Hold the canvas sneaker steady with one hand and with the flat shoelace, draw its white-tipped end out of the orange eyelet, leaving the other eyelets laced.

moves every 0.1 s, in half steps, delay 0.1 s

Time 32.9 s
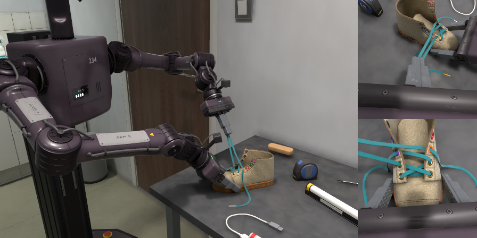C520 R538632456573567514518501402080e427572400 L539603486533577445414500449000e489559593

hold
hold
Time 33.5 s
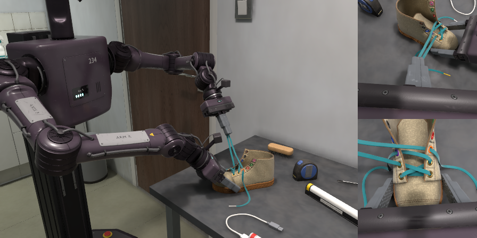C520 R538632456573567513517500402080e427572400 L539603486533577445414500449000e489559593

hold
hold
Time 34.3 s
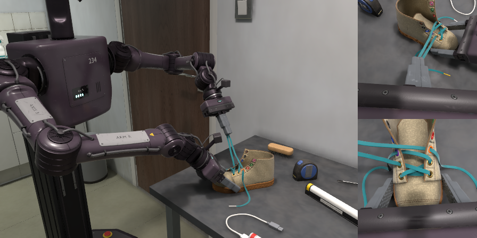C520 R538632456573567513517501402080e427572400 L539603486533577445414500449000e489559593

L496498498501500498540
L496498498501500498540
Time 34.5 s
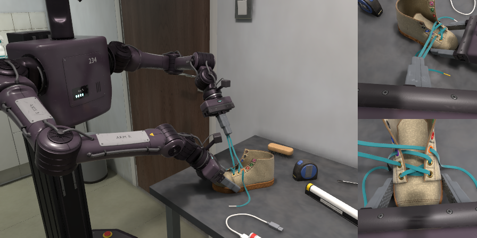C520 R538632456573567513517500402080e427572400 L539603486533577445414500449000e489559593

L497498501500500500540
L497498501500500500540
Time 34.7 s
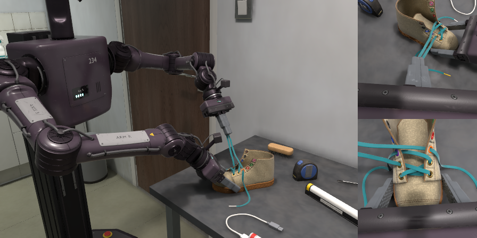C520 R538632456573567513517500402080e427572400 L539603486533577445414501449000e489559593

L497498501500500500539
hold
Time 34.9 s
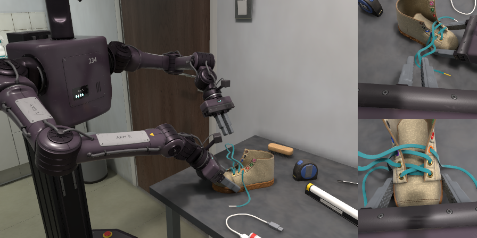C520 R538632456573567513517500402080e427572400 L539603486533577445414500449019e489559593

hold
hold
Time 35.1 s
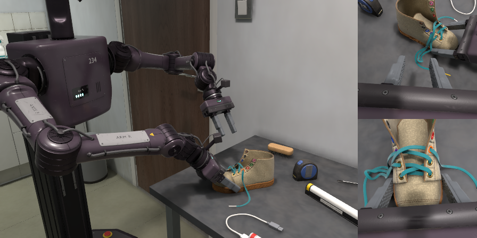C520 R538632456573567513517501402080e427572400 L539603486533577445414500449044e489559593

L498496499
L497486501
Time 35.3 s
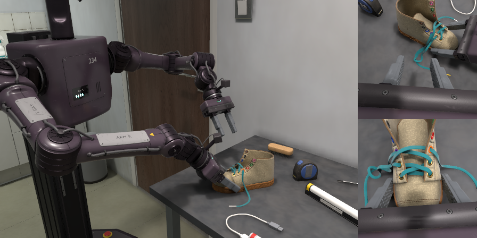C520 R538632456573567513517500402080e427572400 L539603486533577445414500449044e489559593

L496476498
L496476479
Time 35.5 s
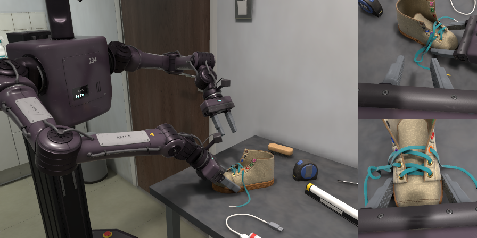C520 R538632456573567513518500402080e427572400 L539602486533577445414500449044e489558593

L496486454500500500497
L498506436500502500500
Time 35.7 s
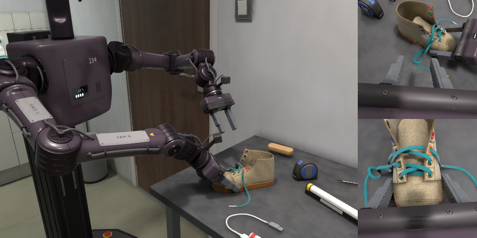C520 R538632456573567513517500402080e427572400 L539600485533577445414500449044e491559591

L503524427500506500500
L503534427500512500488
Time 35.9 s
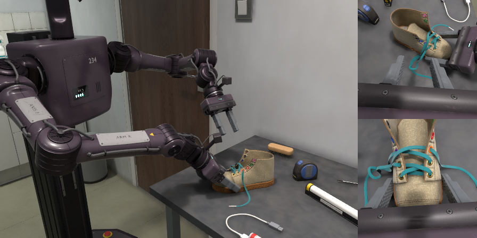C520 R538632456573567513517500402080e427572400 L539600478532577445414500450043e494562585

L499534434501516498487
L498524451499512497500
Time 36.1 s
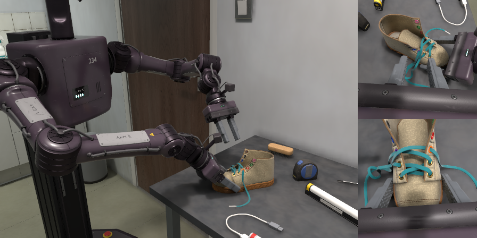C520 R538632456573567513518501402080e427572400 L539604469529577443411500454031e497566578

L498514471498508499500
L497506488
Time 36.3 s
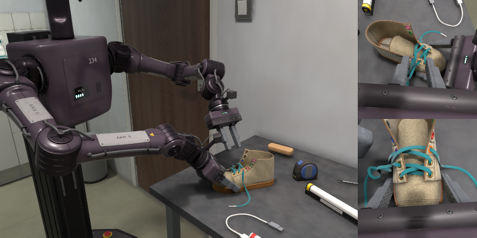C520 R538632456573567513518501402080e427572400 L540607463527577442409500458028e499568573

hold
hold
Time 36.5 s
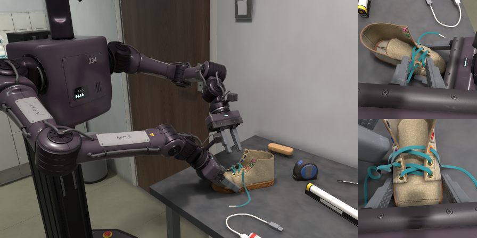C520 R538632456573567513517500402080e427572400 L539608462526577441408500460028e499568572

hold
hold
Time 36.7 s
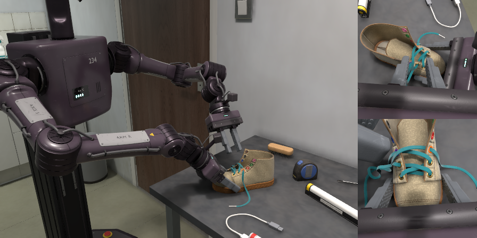C520 R538632456573567513517500402080e427572400 L539608462526577441408500460028e499568572

hold
hold
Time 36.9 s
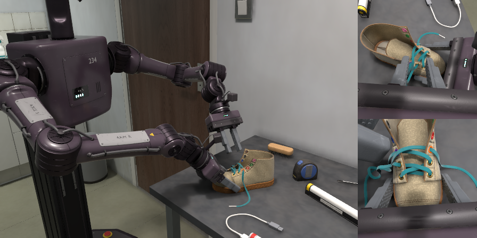C520 R538632456573567513517500402080e427572400 L539608462526577441408500460028e499568572

hold
hold
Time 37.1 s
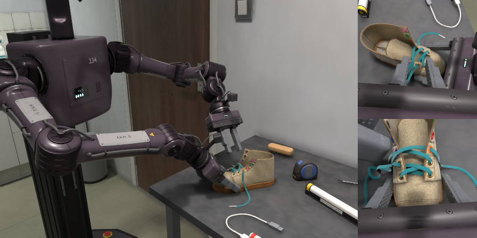C520 R538632456573567513517500402080e427572400 L539608462526577441408500460028e499568572

hold
hold
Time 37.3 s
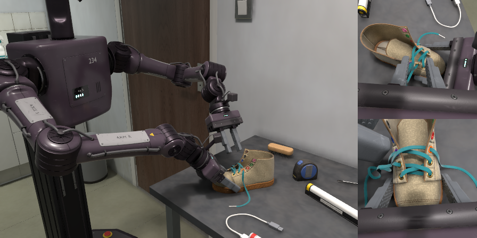C520 R538632456573567513517500402080e427572400 L539608462526577441408500460028e499568572

hold
hold
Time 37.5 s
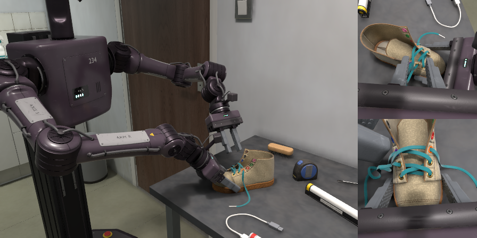C520 R538632456573567513517500402080e427572400 L539608462526577441408500460028e499568572

hold
L501502494500500500497
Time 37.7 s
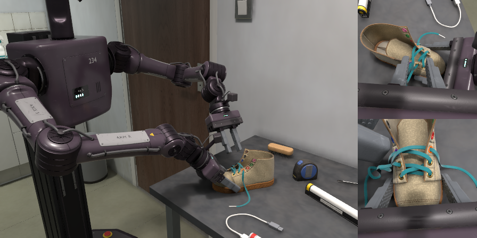C520 R538632456573567513517500402080e427572400 L539608462526577441408500460028e499568572

L506508487
L512514479501502498500
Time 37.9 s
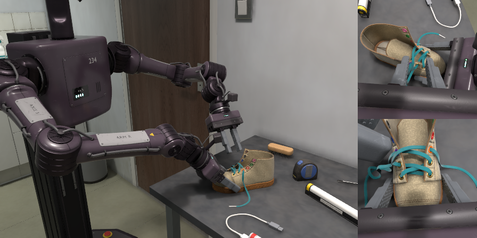C520 R538632456573567513517500402080e427572400 L540609461526577441408500460028e499568572

L518518475
L517520472500502500500
